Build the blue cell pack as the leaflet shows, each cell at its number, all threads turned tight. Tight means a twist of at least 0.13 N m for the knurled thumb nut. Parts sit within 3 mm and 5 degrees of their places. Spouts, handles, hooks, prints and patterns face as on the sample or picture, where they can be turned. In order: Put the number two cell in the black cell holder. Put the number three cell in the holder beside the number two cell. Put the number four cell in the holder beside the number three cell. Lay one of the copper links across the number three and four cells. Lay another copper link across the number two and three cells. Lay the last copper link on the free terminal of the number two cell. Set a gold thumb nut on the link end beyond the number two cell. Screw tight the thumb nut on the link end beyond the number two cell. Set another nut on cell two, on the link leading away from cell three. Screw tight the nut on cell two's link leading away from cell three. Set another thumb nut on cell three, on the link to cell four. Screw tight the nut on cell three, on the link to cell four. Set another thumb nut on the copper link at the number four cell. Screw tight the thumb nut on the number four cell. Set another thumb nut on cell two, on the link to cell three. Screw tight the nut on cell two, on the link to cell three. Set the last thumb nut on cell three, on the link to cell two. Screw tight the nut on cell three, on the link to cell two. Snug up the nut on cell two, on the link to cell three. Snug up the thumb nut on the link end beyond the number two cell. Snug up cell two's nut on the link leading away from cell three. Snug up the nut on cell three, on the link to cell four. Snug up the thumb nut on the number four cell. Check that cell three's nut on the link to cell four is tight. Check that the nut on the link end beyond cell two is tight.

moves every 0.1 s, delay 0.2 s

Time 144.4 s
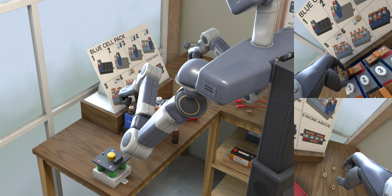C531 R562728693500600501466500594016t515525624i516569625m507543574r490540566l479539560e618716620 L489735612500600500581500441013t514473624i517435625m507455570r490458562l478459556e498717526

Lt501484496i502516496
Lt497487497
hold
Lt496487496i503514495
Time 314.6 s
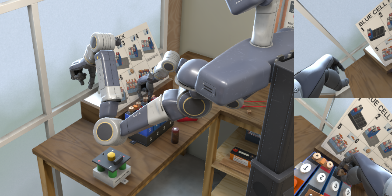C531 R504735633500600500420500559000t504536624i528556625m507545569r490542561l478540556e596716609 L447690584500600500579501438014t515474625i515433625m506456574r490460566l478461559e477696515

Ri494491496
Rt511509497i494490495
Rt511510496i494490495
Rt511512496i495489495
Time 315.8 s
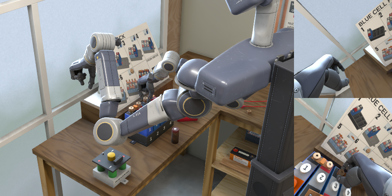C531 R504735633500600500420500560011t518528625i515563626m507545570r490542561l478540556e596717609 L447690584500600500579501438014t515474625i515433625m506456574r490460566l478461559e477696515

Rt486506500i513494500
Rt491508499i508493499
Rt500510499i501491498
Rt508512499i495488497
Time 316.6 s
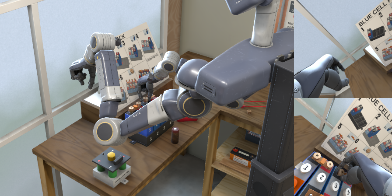C531 R504735633500600500420500559000t504537624i528555625m507545569r490542561l478540556e596717609 L447690584500600500579501438014t515474625i515433625m506456574r490460566l478461559e477696515

Rt512508498
Rt513509497i494490496
Ri494490495
Rt510511496
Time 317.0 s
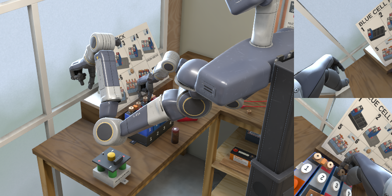C531 R504735632500600499419500559002t506535624i525558626m507545569r490542561l478540556e596717609 L447690584500600500579501438014t515474625i515433625m506456574r490460566l478461559e477696515

Ri496490496
Rt503508497
Rt498503498i498496499
Rt497493501i498504501
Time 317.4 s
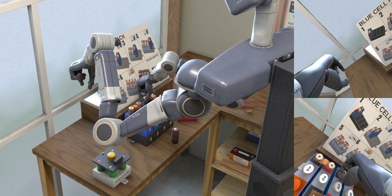C531 R503735631500600499419500559000t520538623i519555624m507545569r490542561l478540556e596717609 L447691583500600500579501438014t515474625i515433625m506456574r490460566l478461559e477696515

Rt497485502i498510501
Rt497486502i498510501
Rt497491501
Ri500501500
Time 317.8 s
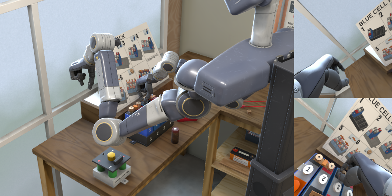C531 R503735632500600500419500559003t520535623i516560625m507545570r490542561l478541556e596717609 L447690584500600500579501438014t515474625i515433625m506456574r490460566l478461559e477696515

Rt498499500
Rt500501500
Rt499501500m500500502r500499501
Rt498501501i499501500r500498504l500500502
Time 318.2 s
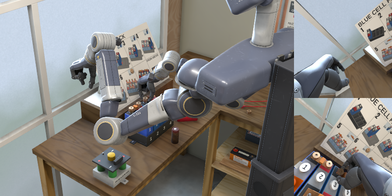C531 R504735633500600500420500560014t517526624i516565625m507545570r490542561l478541556e597717609 L448690584500600500579501438014t515474625i515433625m506456574r490460566l478461559e477696515

hold
Rt499504500i500495500m499499503r500499504l501499503 L502499500
Rt500506500
Rt500506500i501494500r500500501
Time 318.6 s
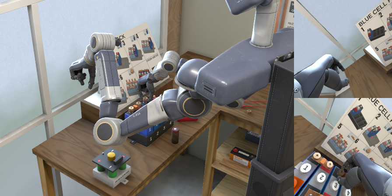C531 R504735633500600500420500560013t515527625i515566626m507545571r490540564l478540558e596717609 L447690584500600500579501438014t515474625i515433625m506456574r490460566l478461559e477696515

Rt500502500i500499499m500500501
Rt501504498i501493498r500500499
Rt501508497i501489497m500500498r500500497l500500498
Rt501511496i502486496m500500497
Rm500500497r500500497l501500497
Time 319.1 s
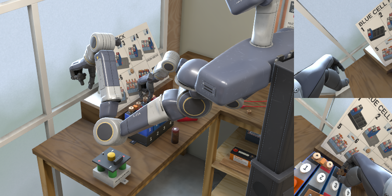C531 R504735633500600500420500560008t515531624i515563626m506544574r490540566l479539559e596717609 L447690584500600500579501438014t515474625i515433625m506456574r490460566l478461559e477696515

Rt501509498i502489497m500500497r500500497
Rt501505499i501493498m500500497r500500497l501500498
Rt501504499i501494498m500500497r500500497l500500498
Rm500500497l500500498
Rm500500497r499501498l500501498
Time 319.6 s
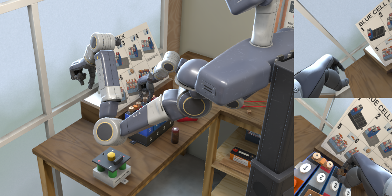C531 R504735633500600500420500560007t515531624i515562626m506544569r491540561l479540556e596717609 L447690584500600500579501438014t515474625i515433625m506456574r490460566l478461559e477696515

Rm500500498l500501499
Rr499502499
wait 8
Rt501508498i501492498m500500501r500500501l500500501
Rt500497500i500503500m500500502r500500502l500500502
Rt499495500i501505500m500500503r500500503
Rt495496500i505504500m500500503l501499502
Rt489500500i510500500m500500503r500500502l501499502
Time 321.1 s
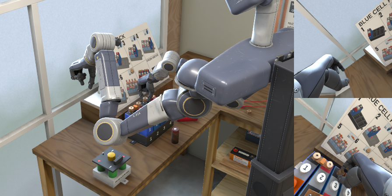C531 R504735633500600500420500559009t515530624i515564626m506544568r490541560l478541555e596717609 L447690584500600500579501438014t515474625i515433625m506456574r490460566l478461559e477696515

Rt487505500i513495500r500499502
Rt489508500i510493500m500500502
Rt497509500i503492499r500500502l500500501
Rt505511499i496489498
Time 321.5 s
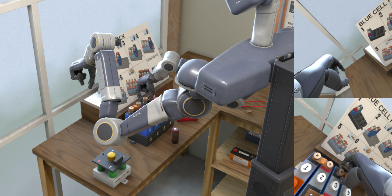C531 R504735633500600500420500559010t503529624i527563626m506544571r490541563l479540557e596717609 L447690584500600500579501438014t515474625i515433625m506456574r490460566l478461559e477696515

Rt510513498i494487496m500500501l500500501
Rt510509499i494490497
Rt509507499
Rt510507499i495492497
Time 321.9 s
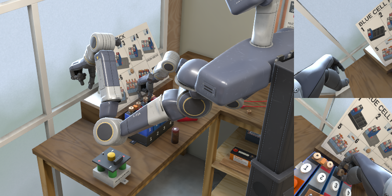C531 R504735633500600500420500560000t504536624i527557625m506544572r490541565l478540558e596717609 L447690584500600500579501438014t515474625i515433625m506456574r490460566l478461559e477696515

Rt510508497i495491496m500500501r500500501l501500501
Rt510509497i495491496
Rt510510496i495490496
Rt509511496i495489496
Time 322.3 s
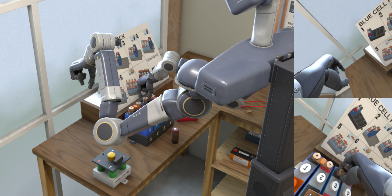C531 R504735633500600500420500560003t508534625i524559626m506544573r490541565l479540559e596717609 L447690584500600500579501438014t515474625i515433625m506456574r490460566l478461559e477696515

Rt509512496i496489496
hold
Rt502499500i498502500
Rt500496499i498504500
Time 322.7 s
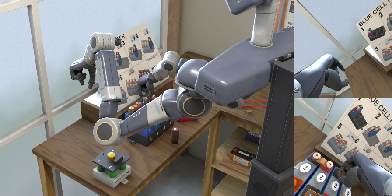C531 R504735633500600500420500560006t515532625i517561626m506544573r490541566l479540559e596717609 L447690584500600500579501438014t515474625i515433625m506456574r490460566l478461559e477696515

Rt500494499i499505500
Rt497496500i502504500
Rt491499500i508501500
Rt485504500i512497500
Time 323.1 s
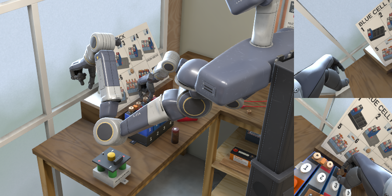C531 R504735633500600500420500559012t516528624i515565626m506544574r490541566l479540559e596717609 L447690584500600500579501438014t515474625i515433625m506456574r490460566l478461559e477696515

Rt486507500i513493500
Rt492508500i507492499
Rt502510499i500490498
Rt509513499i494488497
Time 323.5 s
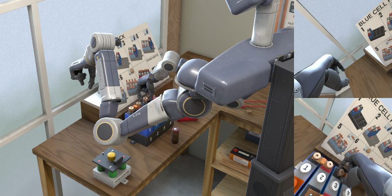C531 R504735633500600500420500559008t501531624i529562626m506544574r490541566l479540559e596717609 L447690584500600500579501438014t515474625i515433625m506456574r490460566l478461559e477696515

Rt510513498i493488497
Rt509507499i495492497
Ri495492497
Rt511506498i495492496
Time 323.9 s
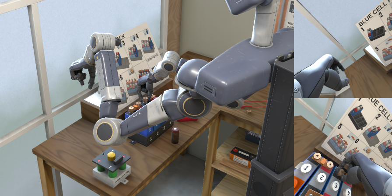C531 R504735632500600500420500559000t504537624i527556626m506544574r490541566l479540559e596717609 L447690584500600500579501438014t515474625i515433625m506456574r490460566l478461559e477696515

Ri494492496
Rt512508497i494491496
Rt512509497i494491496
R503500503501501500500t509511496i495491496
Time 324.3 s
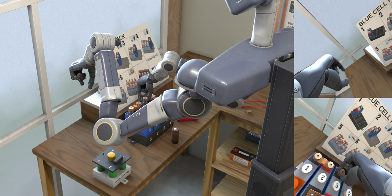C531 R504735632500600499419500559003t507534624i524559625m506544574r490541566l479540559e596717609 L447690584500600500579501438014t515474625i515433625m506456574r490460566l478461559e477696515

Rt507510496
Ri498491497
Rt498489502i497507501
Rt497485502i497510501
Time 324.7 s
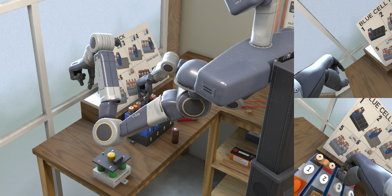C531 R503735631499600499419500559000t519540622i518557624m506544574r490541566l479540559e596717609 L447691583500600500579500438014t515474625i515433625m506456574r490460566l478461559e477696515

Rt495486502i498510501
Rt492494501i503507501
Rt487501500i509503501
Rt485506500i512499501
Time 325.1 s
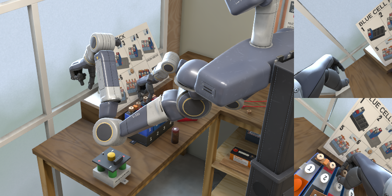C531 R503735630499600499419500558011t516527624i518561625m506544574r490541566l479540559e596717609 L447690583500600501579501438014t515474625i515433625m506456574r490460566l478461559e477696515

Rt489507500i509495500
Rt498509500i502492499
Rt506512499i495488497
Rt510514498i493486496
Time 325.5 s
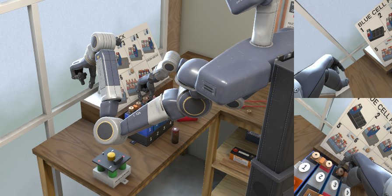C531 R504735633500600500420500560006t500532624i530561626m506544574r490541566l479540559e597717609 L448690585500600500579500438014t515474625i515433625m506456574r490460566l478461559e477696515

R501499500t511510499i494489497
Rt509507499i496492497
Rt510507498i496493497
Rt510508497i495492496
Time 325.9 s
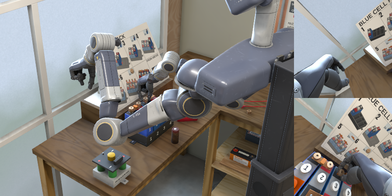C531 R504735632500600500420500560000t504536624i526556625m506544574r490541566l479540559e597717609 L447690584500600500579501438014t515474625i515433625m506456574r490460566l478461559e477696515

Rt510508497i494491496
Rt510509496i494491496
Rt510511496i495490496
hold
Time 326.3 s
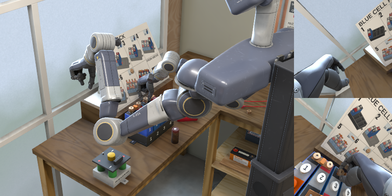C531 R504735633500600500420500560004t509533625i522560626m506544574r490541566l479540559e597717609 L447690584500600500579501438014t515474625i515433625m506456574r490460566l478461559e477696515

Rt507513496
Rt502499500i498502500
Rt501496499i498505500
Rt500495500i498506500
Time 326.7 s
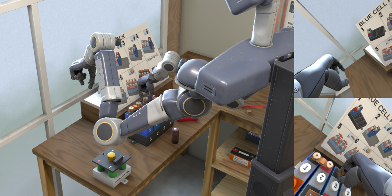C531 R504735633500600500420500560007t516531624i516561625m506544574r490541566l479540559e597717609 L447690584500600500579501438014t515474625i515433625m506456574r490460566l478461559e477696515

Rt496497500i503504500
Rt490500500i509500500
Rt485505500i513495500
Rt486507500i512493500
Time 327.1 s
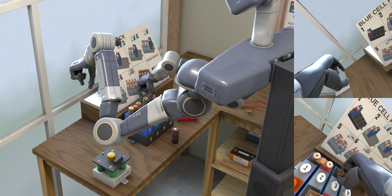C531 R504735633500600500420500560014t514526624i517567625m506544574r490541566l479540559e597717609 L447690584500600500579501438014t515474625i515433625m506456574r490460566l478461559e477696515

Rt494509500i505492500
Rt504511499i498490498
Rt510513498i494487496
Rt512510499i495490497
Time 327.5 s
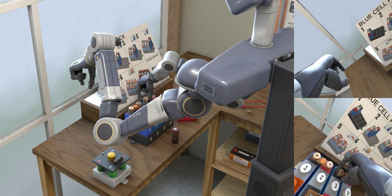C531 R504735633500600500420500560004t500532625i529559626m506544574r490541566l479540559e596717609 L447690584500600500579501438014t515474625i515433625m506456574r490460566l478461559e477696515

Rt509507499i495492497
Rt509507499i495492497
Rt510508497i495492496
Ri495491496
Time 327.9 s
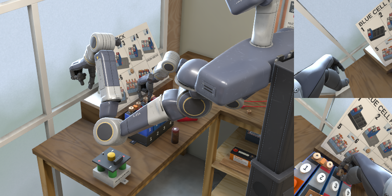C531 R504735633500600500420500560000t506535625i526557626m506544574r490541566l479540559e596717609 L447690584500600500579501438014t515474625i515433625m506456574r490460566l478461559e477696515

Rt510509496i494491496
Rt510510496i494490496
Rt510512496
Rt509513496i498489496
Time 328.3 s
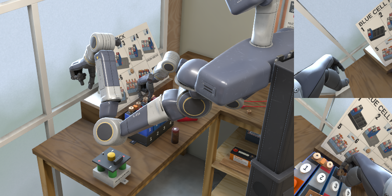C531 R504735633500600500420500560004t508533624i522560626m506544574r490541566l479540559e597717609 L447690584500600500579501438014t515474625i515433625m506456574r490460566l478461559e477696515

Rt504500500i498501500
Rt502497499i498504500
Rt501495499i499506500
Rt498496500i501504500
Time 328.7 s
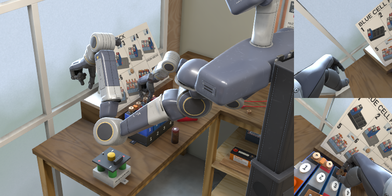C531 R504735633500600500420500560008t516530625i515562626m506544574r490541566l479540559e597717609 L448690584500600500579501438014t515474625i515433625m506456574r490460566l478461559e477696515

Rt492499500i507502500
Rt486503500i512497500
Rt485507500i513494500
Rt491508500i508492500
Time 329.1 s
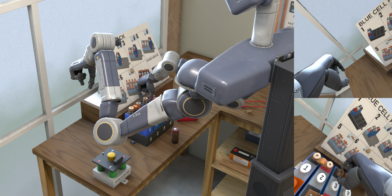C531 R504735633500600500420500560014t512526624i519566626m506544574r490541566l479540559e597717609 L447690584500600500579501438014t515474625i515433625m506456574r490460566l478461559e477696515

Rt500510500i501491499
Rt508513499i495488497
Rt510514498i493487496
Rt510508499i495491497
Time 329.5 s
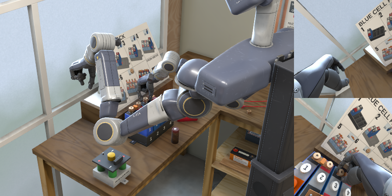C531 R504735633500600500420500560003t502534625i529558625m506544574r490541566l479540559e596717609 L447690584500600500579501438014t515474625i515433625m506456574r490460566l478461559e477696515

Ri495492497
Rt511507498
Rt511508497i495492496
Rt510509496i495491495
